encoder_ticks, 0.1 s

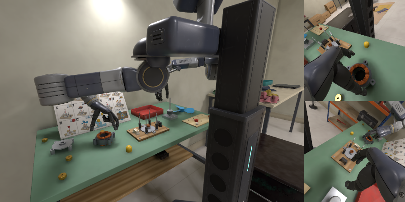R joints 48 100 -94 99 136 -71 -56, 365 -98 168, -18 -3 -98, -22 98 0, 60, tips 15 9 124, 24 84 126, 6 84 125, -10 41 65, -21 39 59. L joints 60 83 -98 80 118 -105 -95, 356 306 78, -25 17 -95, 56 83 0, 96, tips 15 12 123, 24 -106 124, 6 -106 126, -10 -40 66, -21 -39 59. Torso joints 527. Base. Camera -312 503 388, 78 -58 -26, -60 -80 -2
2591,3182,984,3174,3592,1241,1406,60,15,9,124,24,84,126,6,84,125,-10,41,65,-21,39,59,2734,2996,938,2959,3388,855,964,96,15,12,123,24,-106,124,6,-106,126,-10,-40,66,-21,-39,59,527,0,0,2048

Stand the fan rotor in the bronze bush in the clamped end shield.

2644,3178,977,3122,3595,1211,1421,60,15,9,124,24,85,126,6,84,125,-10,40,66,-21,39,59,2734,2996,937,2959,3388,855,964,96,15,12,123,23,-106,124,6,-106,125,-10,-40,66,-21,-40,59,527,0,0,2048
